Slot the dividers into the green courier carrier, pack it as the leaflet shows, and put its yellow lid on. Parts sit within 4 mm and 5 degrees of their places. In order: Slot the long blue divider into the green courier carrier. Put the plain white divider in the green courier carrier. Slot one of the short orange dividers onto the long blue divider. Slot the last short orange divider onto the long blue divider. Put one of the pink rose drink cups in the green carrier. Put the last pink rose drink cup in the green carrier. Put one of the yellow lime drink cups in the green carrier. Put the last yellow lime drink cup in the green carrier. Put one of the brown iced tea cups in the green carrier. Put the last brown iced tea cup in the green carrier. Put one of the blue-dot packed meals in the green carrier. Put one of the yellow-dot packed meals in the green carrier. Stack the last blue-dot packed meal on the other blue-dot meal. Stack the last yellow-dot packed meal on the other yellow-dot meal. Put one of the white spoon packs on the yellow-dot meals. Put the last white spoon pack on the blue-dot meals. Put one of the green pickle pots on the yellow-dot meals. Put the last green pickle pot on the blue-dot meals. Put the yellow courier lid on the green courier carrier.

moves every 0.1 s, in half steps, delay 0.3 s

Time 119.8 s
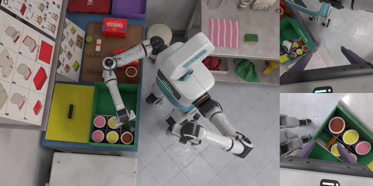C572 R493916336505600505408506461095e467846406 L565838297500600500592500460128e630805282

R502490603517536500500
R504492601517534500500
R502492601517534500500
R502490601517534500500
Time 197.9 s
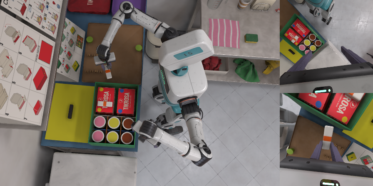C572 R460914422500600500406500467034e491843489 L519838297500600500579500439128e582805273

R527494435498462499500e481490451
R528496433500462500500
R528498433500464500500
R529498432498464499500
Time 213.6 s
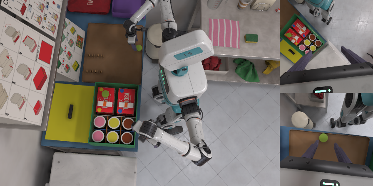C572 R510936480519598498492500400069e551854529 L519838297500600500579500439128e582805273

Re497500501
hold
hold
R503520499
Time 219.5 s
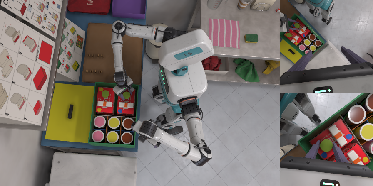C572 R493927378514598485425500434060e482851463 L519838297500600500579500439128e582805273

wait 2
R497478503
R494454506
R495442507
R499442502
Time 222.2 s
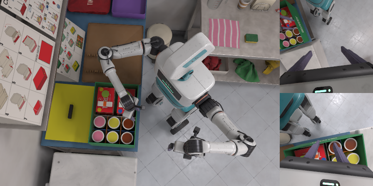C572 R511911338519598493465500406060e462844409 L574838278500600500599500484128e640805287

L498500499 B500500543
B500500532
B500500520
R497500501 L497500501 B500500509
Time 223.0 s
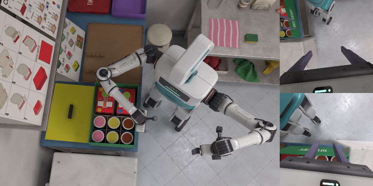C572 R524911324520598497485500401060e462844384 L598838279500600500600500504128e661805300

R474500508500508500500
R445500517500518500497
R419498524500528500500
R405498530500532500500
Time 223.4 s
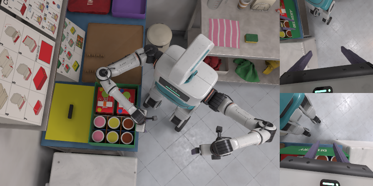C572 R524911325520598497484500401060e462844384 L598838279500600500600500504128e661805300

R399498532500534500500
R399500532502534501495
R398500530502534501500
R398500530500534500500e490496577
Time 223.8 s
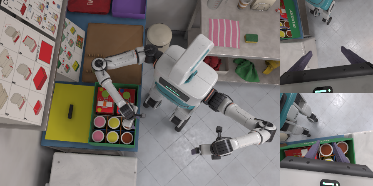C572 R505911330520598492464499407057e455845398 L597838279500600500600500504128e661805300

R398498532499534502500e494498570
R398498532501534503497e497506563
R398498532502534501500e500504553
R398500532500534500500
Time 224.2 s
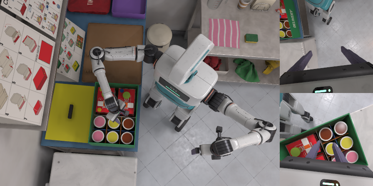C572 R480911338516598486438500421054e451846420 L597838279500600500600500504128e661805300

R398498530499534502500
R398498530499534502500
R398498532500534500500
R398500532502534501500
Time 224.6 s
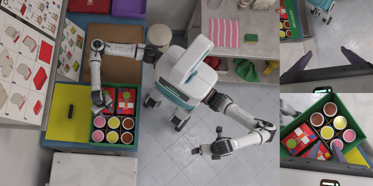C572 R461910344513598483422500438051e451847429 L597838279500600500600500504128e661805300

R398500532501534503500
R398500532499532502500
R398500532499528502500e501492503
R398500532500524500500e500492494
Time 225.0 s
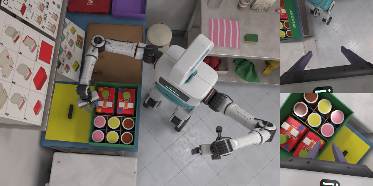C572 R438910351509598481408500460051e452848436 L597838279500600500600500504128e661805300

R398500530499524502500
R400506530501528503500
R410510525501532503500
R423514519499532502500
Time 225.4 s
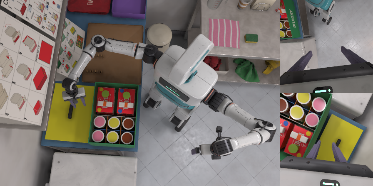C572 R416910358505598479402501480051e452848436 L597838279500600500600500504128e661805300

R445516510499526502500
R468518506501520503500
R487512500
R496504499
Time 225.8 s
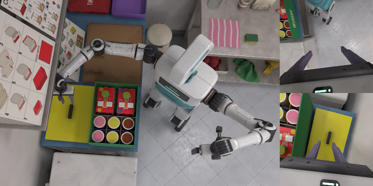C572 R397912363500598478400501502051e451849431 L597838279500600500600500504128e661805300

R500500500500500500500
R500500500
hold
R501504498
R499526496
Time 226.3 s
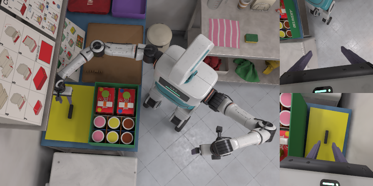C572 R395914364498598479400500509051e451849429 L597838279500600500600500504128e661805300

R499550491
R498566487
R499572485
R500574487
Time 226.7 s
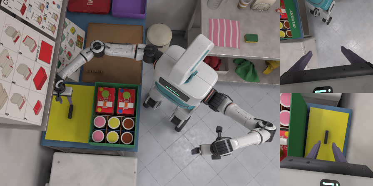C572 R394917363498598479400500509051e451850428 L598838279500600500600500504128e661805300

R500570489
R498566487
R498562487
R498560487
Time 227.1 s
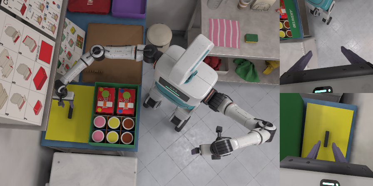C572 R394932361498598479400500509051e451856424 L597838279500600500600500504128e661805300

R498556489
R499544491
R500530494500500500460
R499516496500500500460
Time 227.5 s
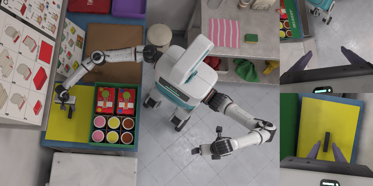C572 R394946358498598479400500509051e452863418 L597838279500600500600500504128e661805300

R499506497499500502460
hold
R499502502500500500460
R499500502500500500477
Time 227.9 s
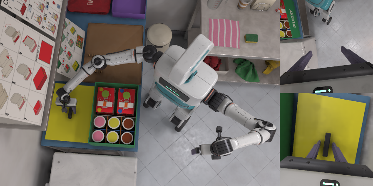C572 R394953356499598479400500509051e453867414 L597838279500600500600500504128e661805300

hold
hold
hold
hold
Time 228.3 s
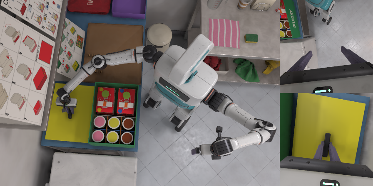C572 R394954356498598479400500509022e453867415 L597838279500600500600500504128e661805300

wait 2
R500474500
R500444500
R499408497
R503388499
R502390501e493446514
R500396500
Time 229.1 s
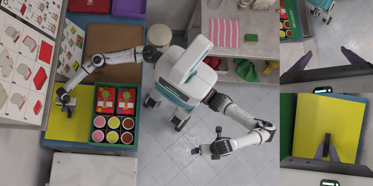C572 R394949356498598479400499509023e452864417 L597838279500600500600500504128e661805300

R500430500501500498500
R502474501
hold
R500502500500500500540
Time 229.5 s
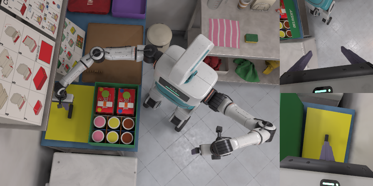C572 R394922356497598478400499509000e451852421 L597838279500600500600500504128e660805300

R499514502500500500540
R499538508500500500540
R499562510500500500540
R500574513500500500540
